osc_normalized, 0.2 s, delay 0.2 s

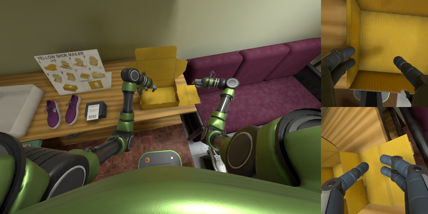R 637 -314 112, 52 44 -73, -10 -81 -57, 19, tips 0 -19 146, 12 18 147, -12 18 147. L 585 53 129, 22 3 -98, 4 -100 -2, 67, tips 0 43 146, 12 -41 146, -12 -41 147. Base. Camera 124 -6 775, 45 -4 -89, -8 -100 0

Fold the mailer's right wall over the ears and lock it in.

[-0.012, -0.113, -0.137, 0.055, 0.193, -0.040, 0.69, 0.000, 0.000, 0.000, 0.000, 0.000, 0.000, 0.000, 0.000, 0.000, 0.003, -0.049, -0.236, -0.003, 0.064, 0.001, -0.07, 0.000, 0.000, 0.000, 0.000, 0.000, 0.000, 0.000, 0.000, 0.000, 0.000, 0.000, 0.000]
